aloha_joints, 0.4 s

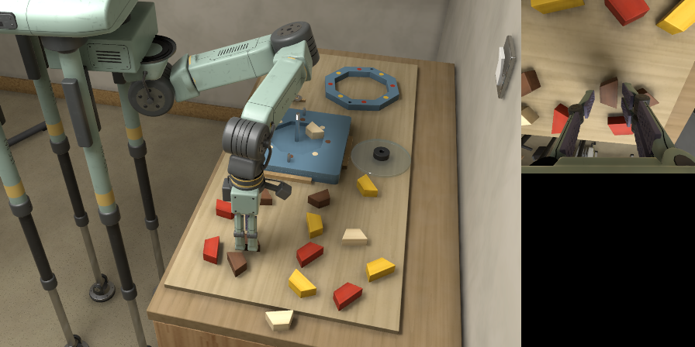R joints -7 109 83 112 70 89 -105, 500 -347 910, 0 0 -100, -1 -100 0, 45. Torso joints 614. Base. Camera 616 -1156 1771, -8 76 -65, 99 11 0
[-0.127, 1.902, 1.457, 1.959, 1.221, 1.547, -1.840, 0.37, 0.614, 0.000, 0.000, 0.000]

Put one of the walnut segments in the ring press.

[-0.126, 1.896, 1.468, 1.964, 1.231, 1.537, -1.843, 0.17, 0.614, 0.000, 0.000, 0.000]
